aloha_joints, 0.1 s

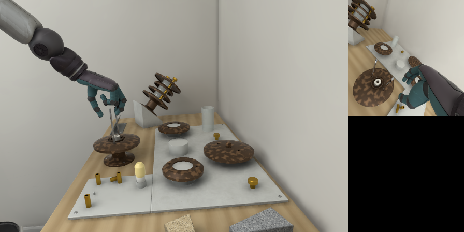R joints -8 22 25 115 17 5 -24, 458 290 1022, -2 12 -99, 79 61 6, 32, tips 15 24 124, 24 70 125, 6 71 125, -10 40 65, -21 39 59. Torso joints 725. Base. Camera 853 -296 1197, -29 91 -28, 95 29 -5
[-0.147, 0.387, 0.435, 2.006, 0.294, 0.093, -0.411, 0.33, 0.015, 0.024, 0.124, 0.024, 0.070, 0.125, 0.006, 0.071, 0.125, -0.010, 0.040, 0.065, -0.021, 0.039, 0.059, 0.725, 0.000, 0.000, 0.000]

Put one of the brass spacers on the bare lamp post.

[0.150, 0.599, 0.665, 1.998, 0.215, 0.006, -0.590, 0.34, 0.015, 0.023, 0.124, 0.024, 0.070, 0.125, 0.006, 0.071, 0.125, -0.010, 0.040, 0.066, -0.021, 0.039, 0.059, 0.725, 0.000, 0.000, 0.000]
